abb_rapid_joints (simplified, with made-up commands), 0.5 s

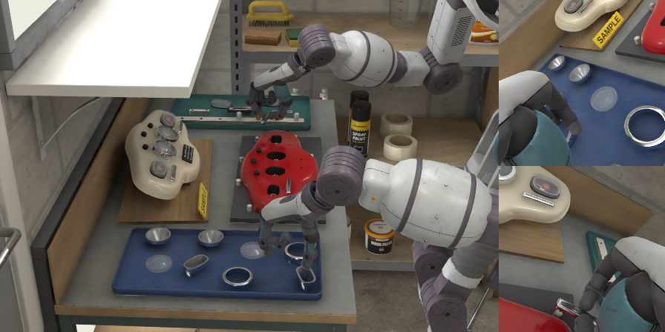R joints 10 27 -19 128 -5 -89 52, 518 -226 86, 5 0 -100, 91 -40 4, 0, tips 24 44 133, 28 71 135, 9 56 78. L joints -7 36 13 122 50 -67 -17, 457 386 68, -1 0 -100, -90 43 1, 41, tips 22 -16 153, 21 -100 155, 8 -54 93. Torso joints 539. Base. Camera 451 1592 925, 6 -88 -48, -100 -6 -1
T_ROB_R: MoveAbsJ [10.2,27.3,-19.4,128.4,-5.3,-88.7,52.0], v10, fine, tool0;
T_ROB_R: g_MoveTo 0.0;
T_ROB_R: Set_thumb [24.4,44.1,133.0];
T_ROB_R: Set_index [27.5,71.1,135.2];
T_ROB_R: Set_middle [9.0,56.1,78.3];
T_ROB_L: MoveAbsJ [-7.0,36.0,13.4,121.8,49.8,-67.4,-17.3], v10, fine, tool0;
T_ROB_L: g_MoveTo 41.2;
T_ROB_L: Set_thumb [21.5,-15.5,153.5];
T_ROB_L: Set_index [21.5,-100.0,154.7];
T_ROB_L: Set_middle [8.4,-54.2,93.4];
Set_torso [538.8];
Set_base [0.0,0.0,0.0];

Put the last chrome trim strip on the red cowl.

T_ROB_R: MoveAbsJ [4.7,32.0,-24.4,133.1,-1.1,-79.4,45.6], v200, fine, tool0;
T_ROB_R: Set_thumb [26.3,51.4,129.8];
T_ROB_R: Set_index [29.0,63.3,130.6];
T_ROB_R: Set_middle [9.0,56.2,78.1];
T_ROB_L: MoveAbsJ [-7.0,36.0,13.3,121.8,49.7,-67.4,-17.3], v10, fine, tool0;
T_ROB_L: g_MoveTo 41.5;
T_ROB_L: Set_thumb [21.7,-15.2,153.5];
T_ROB_L: Set_index [21.4,-99.7,154.7];
T_ROB_L: Set_middle [8.4,-54.5,93.8];
Set_base [0.1,0.1,0.0];
